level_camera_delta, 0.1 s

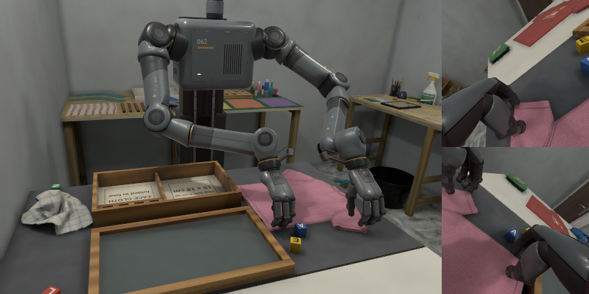R 189 515 808, 0 100 0, 33 1 -94, 26, tips 17 26 124, 25 68 125, 6 68 124, -15 69 121. L 413 508 815, -1 100 -1, -32 0 95, 34, tips 17 -22 124, 26 -72 124, 6 -72 124, -15 -72 121. Base. Camera 541, 1 36 93, 100 -4 0

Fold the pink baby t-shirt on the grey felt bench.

R501505499500500500501t500500500i500500500m500499500r500500500 L499508501500500500501t500500500i500500500m500500501r500500500 B500500500
